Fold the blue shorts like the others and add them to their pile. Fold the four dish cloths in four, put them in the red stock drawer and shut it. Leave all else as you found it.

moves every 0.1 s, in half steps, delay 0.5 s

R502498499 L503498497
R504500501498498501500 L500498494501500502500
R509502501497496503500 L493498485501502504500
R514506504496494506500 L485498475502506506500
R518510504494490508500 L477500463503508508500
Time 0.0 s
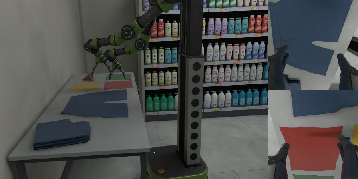C518 R454643791500600500401500486126t500425646i512574647m488574647e514563758 L432610699500600500599500514126t500575645i512426647m488426647e492532665

R522514509492486513500 L469500451503510509500
R527518512489482516500 L461500439504514511500
R536520513487478519500 L454500425503516514500
R543520515488472521500 L449500411503520516500
R549518515489470523500 L447498399501522516500
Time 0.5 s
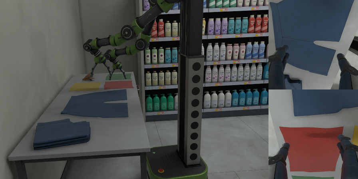C518 R455644792498600497401497483126t500425646i512574647m488574647e516564758 L429611696498600501599502512126t500575645i512426647m488426647e492532663

R553516514489466523500 L449498393501524515500
R557512513492466522500 L452496389500526513500
R559510512494464521500 L456496388498526513500
R563508511496464520500 L462496386497528511500
R565506510500462519500 L468496384497528509500
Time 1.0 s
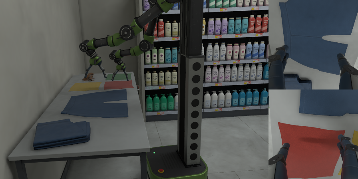C518 R462648795486598487407482468126t500425646i512574647m488574647e527567756 L419611681489599504599511500126t500575645i512426647m488426647e489532656

R568502509502462518500 L473494382496528508500
R570498506506462517500 L480494382496526506500
R571494506507462515500 L485492380493526504500
R571492506511462513500 L492492380492528503500
R573490505512462511500 L497492379492528501500
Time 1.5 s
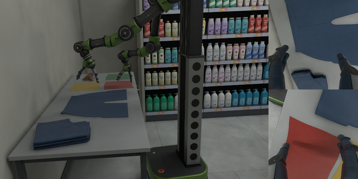C518 R473651797476594477422467447126t500425646i512574647m488574647e539569750 L410611659481598506596520481126t500575645i512426647m488426647e486531646

R573488503514462510500 L502492379493528498500
R575486502517462507500 L506492380492528496500
R575484502519462506500 L511490380492526494500
R575480502520464504500 L518490382491526492500
R575476502522464501500 L522490383491526492500
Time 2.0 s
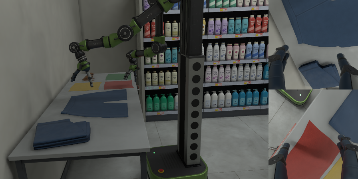C518 R487650799473593475443463427126t500425646i512574647m488574647e551569740 L406610634480598507590521462126t500575645i512426647m488426647e486531636

R575474502525466498500 L528488383492526490500
R573472503526466496500 L533488384492524488500
R568470502525470494500 L533488392491522486500
R562470502525472492500 L535488402491520486500
R554472503520476491500 L533488417494518487500
